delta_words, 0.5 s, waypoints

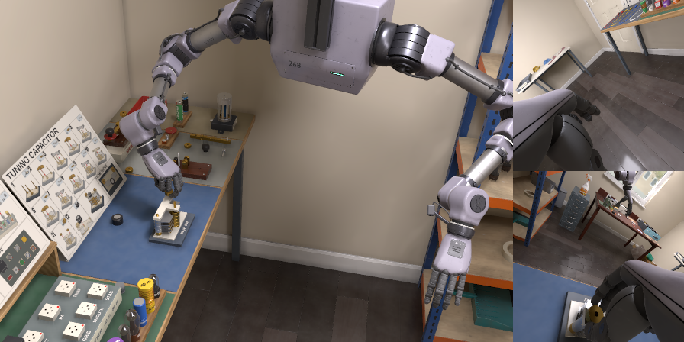R -223 1054 1451, 0 100 0, 82 0 -57, 23, tips 15 27 124, 22 66 125, 5 64 125, -11 40 66, -27 37 59. L 487 1031 1057, 0 100 0, 43 0 90, 96, tips 15 12 123, 26 -105 124, 5 -106 125, -16 -106 122, -40 -102 103. Base. Camera 1158, 2 56 83, 100 -4 0

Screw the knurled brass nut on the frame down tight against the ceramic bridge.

R down 1 away 1 cw 46 close 19t501514496i500493499m500492497r500500495l500500495 L right 0 B500500500
